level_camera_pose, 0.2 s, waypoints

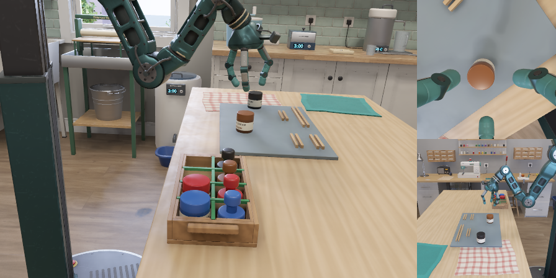R 118 213 1009, 13 99 -3, -95 11 -31, 64, tips 0 -40 153, 35 20 153, -35 20 152. Base. Camera 1251, 2 35 93, 100 -4 0
R529553502513599497405511469064t500500500i500500500m500500500 B500500500

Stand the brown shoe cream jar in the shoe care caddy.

R530561507501600500406501466064
